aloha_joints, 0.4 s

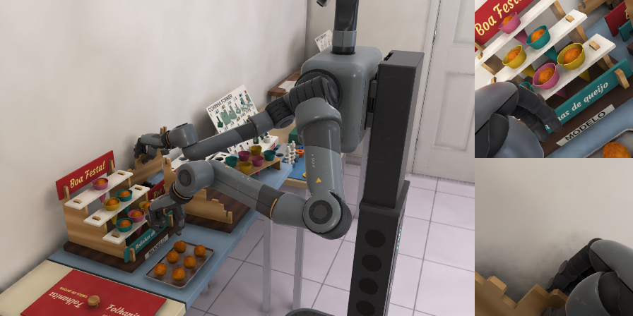R joints 47 2 -56 52 -27 -52 86, 726 71 136, 47 -1 -88, 88 -4 47, 3, tips 17 38 122, 24 57 124, 6 58 123, -14 58 120. L joints -29 41 3 131 27 -60 19, 410 378 112, -1 0 -100, -100 -3 1, 46, tips 16 -15 124, 26 -78 125, 6 -78 124, -13 -40 67. Torso joints 742. Base. Camera -256 1287 837, 40 -81 -42, -90 -44 -1
[-0.510, 0.709, 0.049, 2.279, 0.479, -1.050, 0.339, 0.48, 0.016, -0.015, 0.124, 0.026, -0.078, 0.125, 0.006, -0.078, 0.124, -0.013, -0.040, 0.067, 0.815, 0.035, -0.975, 0.904, -0.468, -0.908, 1.506, 0.03, 0.017, 0.038, 0.122, 0.024, 0.057, 0.124, 0.006, 0.058, 0.123, -0.014, 0.058, 0.120, 0.742, 0.000, 0.000, 0.000]

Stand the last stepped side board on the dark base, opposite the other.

[-0.511, 0.709, 0.049, 2.282, 0.478, -1.051, 0.340, 0.48, 0.016, -0.015, 0.124, 0.026, -0.078, 0.125, 0.006, -0.078, 0.124, -0.013, -0.040, 0.067, 0.799, 0.109, -0.954, 1.111, -0.383, -0.988, 1.362, 0.00, 0.022, 0.069, 0.106, 0.023, 0.037, 0.114, 0.006, 0.051, 0.120, -0.014, 0.054, 0.119, 0.741, 0.000, 0.000, 0.000]
